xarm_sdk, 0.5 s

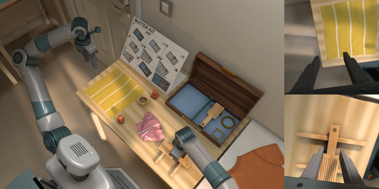R 448 -212 54, 0 0 -100, -100 -6 0, 41. L 456 437 231, 0 0 -100, 0 -100 0, 60. Base. Camera 74 -357 1259, 36 38 -85, 70 -71 -2
right.set_servo_cartesian([448.0, -212.4, 54.2, 180.0, -0.1, -86.5])
right.set_gripper_position(272)
left.set_servo_cartesian([456.1, 437.3, 230.6, 179.8, 0.1, 0.2])
left.set_gripper_position(397)
base.move(0.0, 0.0, 0.0)

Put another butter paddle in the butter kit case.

right.set_servo_cartesian([449.0, -212.3, 28.7, 179.9, -0.1, -87.0])
right.set_gripper_position(275)
base.move(0.1, -0.1, 0.0)
